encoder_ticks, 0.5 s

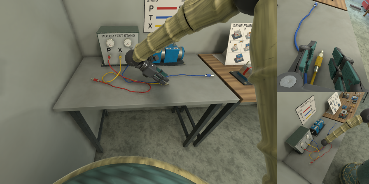R joints 131 -7 46 96 108 94 151, 703 31 902, 23 -77 -59, -96 -28 -1, 42. Torso joints 470. Camera 129 23 1322, 69 20 -70, 29 -96 0
3535,1968,2569,3144,3281,3122,3768,42,470

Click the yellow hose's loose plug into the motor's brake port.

3542,1955,2591,3113,3296,3149,3749,50,470
